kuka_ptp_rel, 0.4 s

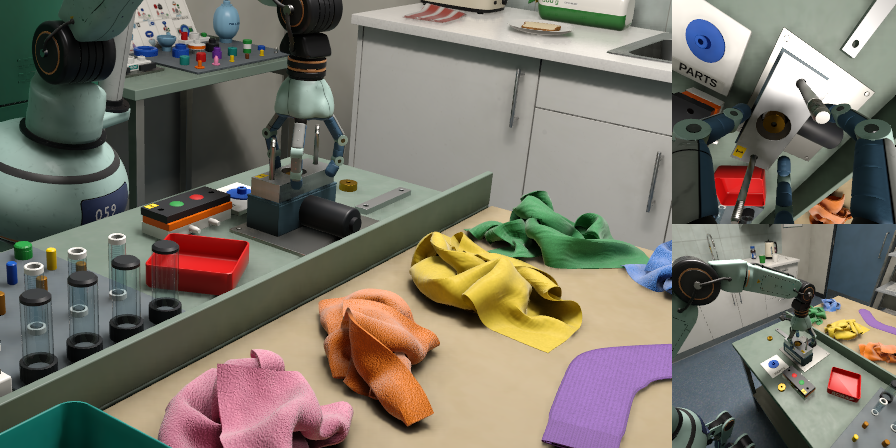R joints 17 27 75 3 66 -8, 534 -165 93, 0 -1 -100, 98 -19 1, 84, tips 0 -50 147, 43 25 146, -43 25 147. Torso joints 148. Base. Camera 1171 -1480 570, -37 86 -36, 91 42 6

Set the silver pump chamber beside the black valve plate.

PTP_REL {A1 -0.16, A2 0.56, A3 0.70, A4 0.00, A5 -1.26, A6 0.08}
GRIP(63.4)
SET_thumb({thumb_x 0.0, thumb_y 4.9, thumb_z -1.7})
SET_index({index_x -5.8, index_y -3.8, index_z -1.9})
SET_middle({middle_x 5.8, middle_y -4.0, middle_z -1.9})
